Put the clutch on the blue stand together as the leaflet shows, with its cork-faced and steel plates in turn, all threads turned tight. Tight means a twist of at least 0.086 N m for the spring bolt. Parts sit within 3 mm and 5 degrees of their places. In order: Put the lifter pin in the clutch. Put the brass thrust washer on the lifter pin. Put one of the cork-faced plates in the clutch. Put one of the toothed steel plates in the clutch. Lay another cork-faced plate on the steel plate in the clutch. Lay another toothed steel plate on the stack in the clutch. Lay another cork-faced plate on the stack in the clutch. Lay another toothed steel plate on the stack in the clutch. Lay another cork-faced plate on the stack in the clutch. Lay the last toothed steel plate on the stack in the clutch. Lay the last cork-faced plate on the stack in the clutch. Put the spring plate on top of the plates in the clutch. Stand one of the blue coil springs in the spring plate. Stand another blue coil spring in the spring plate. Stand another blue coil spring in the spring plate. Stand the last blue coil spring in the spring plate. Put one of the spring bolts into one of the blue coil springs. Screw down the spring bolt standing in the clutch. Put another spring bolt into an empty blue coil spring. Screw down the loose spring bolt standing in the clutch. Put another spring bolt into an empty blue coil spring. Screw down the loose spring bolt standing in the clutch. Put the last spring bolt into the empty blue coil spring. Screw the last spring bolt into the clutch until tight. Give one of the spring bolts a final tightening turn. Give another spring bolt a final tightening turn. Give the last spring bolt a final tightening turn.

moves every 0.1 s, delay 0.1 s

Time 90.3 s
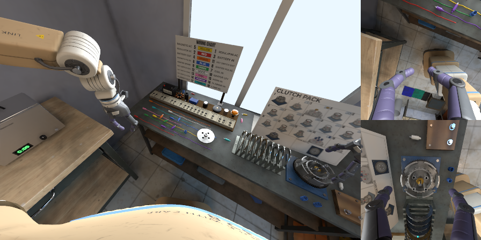C549 R658620297502600499449501414126t500427646i500572647e640530249 L445601328500600500599500486028t500523646i500478647e403507302 E508549

hold
R486496501t500512501i500488500 L499499499500492500500t500494500i500506500
R470494503t500513500 L499499499500483500500
R454491505t500512500i500489500 L498499499500471500500t500494500i500506500
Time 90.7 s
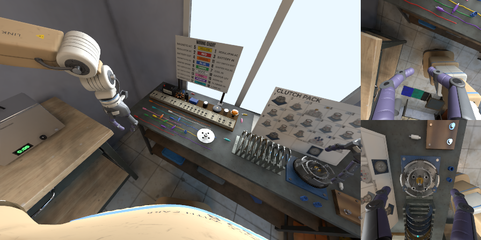C549 R656619297503600499449501414126t500428646i500571647e640530249 L445601328500600500600500491026t500522646i500479647e403508302 E508549

R443489507500500501500t500507499i500490499 L498499499500460500500t500494500i500506500
R438488507500500502500t500505500i500489500 L499500499501453500500t500496499i500506498
R436488508t500505500i500489500e490489520 L499500499501449500500t500487494i500520491
R436489508500500502500t500506500i500488500e486486525 L499499499500447500500t500494498i500508497
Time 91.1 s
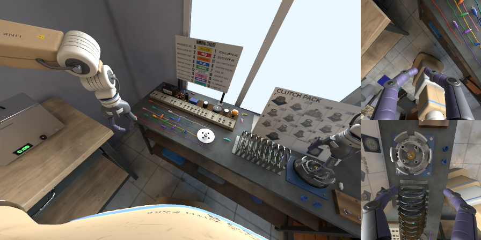C549 R631615300502600500449501414095t500443646i500554647e639527253 L445602328500600500586500552009t500513646i500488646e402510303 E508549

R436489507t500507500i500488500e482484528 L499499499500447500500t500489496i500515494e500504502
R440489507t500508500i500488500e481487529 L499499498500447500500t500503502i500496503
R446489506500500502500t500508500i500488500e479489528 L499499498500448500500t500505502i500493503
R457492504t500508500i500488500 L500500498500448500500
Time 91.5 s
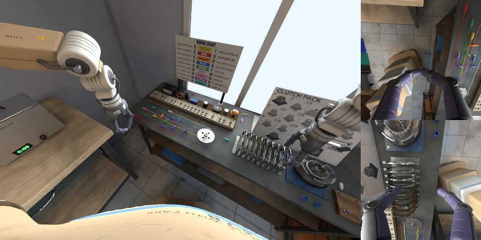C549 R608611304502600500449501414076t500450646i500542647e633522261 L445602328500600500533500594000t500508644i500495644e402512303 E508549

R471494502t500508500i500488500 L500499499500447500500e504497501
R485497501t500508500i500488500 L500499499500447500500i500498501
Rt500511500i500495500 L500498499501448500500
Rt500512500i500494500 L500499498500449500500e500503501
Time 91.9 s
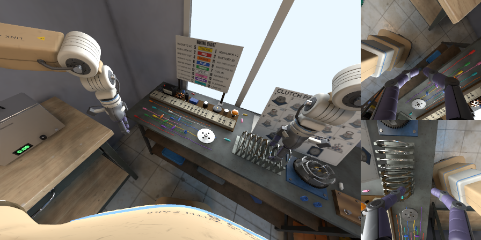C549 R595610305500600500449500414049t500461646i500527647e628520268 L445602327500600500449500586008t500513646i500488646e402513303 E508549

Rt500512500i500496500 L500499498500450500500
Rt500502500i500497500 L500499499500457500500e503495500
Rt500503499i500492498 L499499499500465500500
Rt500505500i500499500 L499499499500475500500
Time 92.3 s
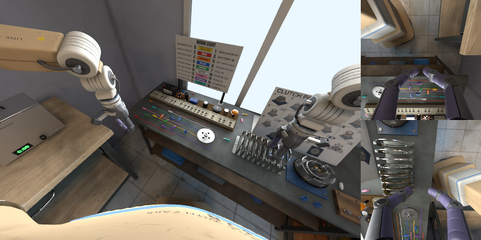C549 R595609305500600500449500414034t500472646i500523647e628520268 L445602327500600500406500535008t500513646i500488647e402512303 E508549

Rt500504499i500496499 L499499499500483500500
Rt500506499i500494498 L500499499500491500500
Rt500502500i500502500
Ri500504501
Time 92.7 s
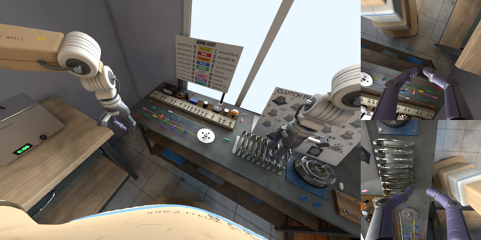C549 R595609305500600500449500414023t500477645i500517645e628520268 L445602328500600500401500514008t500513646i500488647e402512303 E508549

hold
hold
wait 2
R500499498
hold
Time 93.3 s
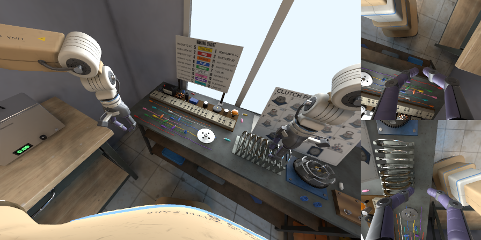C549 R595609305500600500449500414027t500478646i500522646e628520268 L445602328500600500401500514008t500513646i500488647e402512303 E508549

hold
hold
B500498499
B499493496
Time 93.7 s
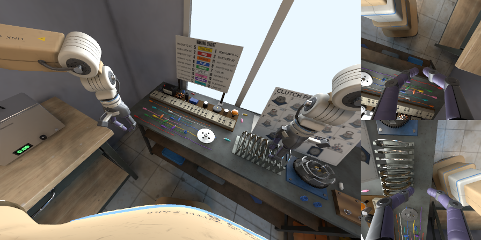C549 R595610305500600500449500414027t500478646i500522646e628520268 L446602328500600500401500514008t500513646i500488647e402512303 E508549

B497485492
B495477488
B493469484
B492461480
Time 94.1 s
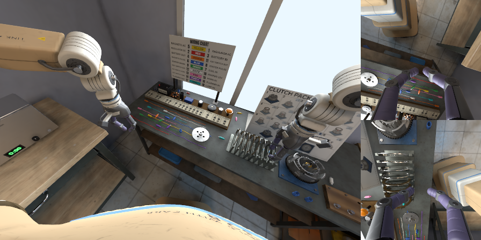C549 R595609305500600500449500414027t500478646i500522646e627520269 L446602327500600500401500514008t500513646i500488647e401512303 E508549

B491455477
B489450474
B488445471
B487442469
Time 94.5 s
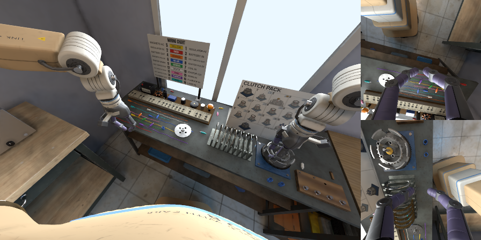C549 R595610305500600500449500414027t500478646i500522646e628520268 L446602327500600500401500514008t500513646i500488647e402512303 E508549

B486438468
B486437467
B486436466
B487438467
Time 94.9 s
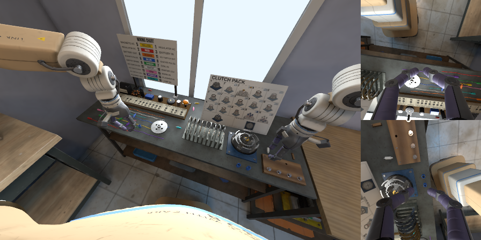C549 R595610305500600500449500414027t500478646i500522646e627520268 L445602327499600500401500514008t500513646i500488647e402512303 E508549

B487438468
B487442470
B488445471
B489449474
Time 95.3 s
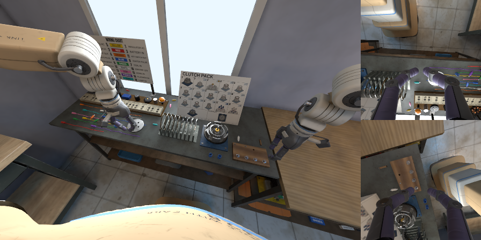C549 R595610305500600500449500414027t500478646i500522646e627520268 L445602327499600500401499514008t500513646i500488647e402512303 E508549

B491455477
B492463480
R498498500 B494470484
B495477488
